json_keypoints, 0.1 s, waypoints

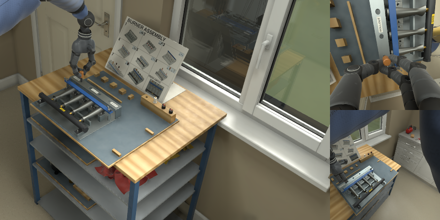R 563 -773 1028, -11 8 -99, -51 85 12, 0, tips 0 -13 175, 15 18 178, -15 -5 171. Base. Camera -1074 -880 2131, 77 -15 -62, -10 -99 12
{"arm": {"points": [575.9, -782.6, 1146.9, 568.3, -781.3, 1026.7, 558.2, -764.2, 1029.2], "thumb": [0.0, -13.0, 174.5], "index": [15.2, 18.0, 178.3], "middle": [-15.2, -5.0, 170.8]}, "base": [0.0, 0.0, 0.000]}

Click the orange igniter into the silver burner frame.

{"arm": {"points": [574.6, -782.7, 1139.4, 568.7, -781.3, 1019.2, 558.5, -764.3, 1021.5], "thumb": [0.0, 17.0, 157.7], "index": [15.2, -21.0, 156.4], "middle": [-15.2, -17.8, 162.9]}, "base": [0.0, -0.4, 0.000]}
